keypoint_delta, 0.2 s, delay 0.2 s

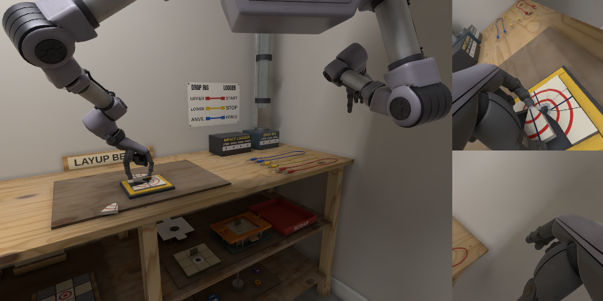R 505 45 965, 18 96 21, 65 -28 71, 96, tips 15 -12 123, 26 105 124, 5 106 125, -16 106 122, -40 102 103. L -306 276 817, 2 100 2, -81 3 -59, 32, tips 15 -13 125, 23 -76 126, 5 -45 63, -12 -43 56, -28 -40 51. Base. Camera 338, 0 23 97, 100 0 0

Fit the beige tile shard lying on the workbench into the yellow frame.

R500500500501500500501500500 L489510484512499510489500490t502488499i499512498m500500500r500500500l500500500 B500500500
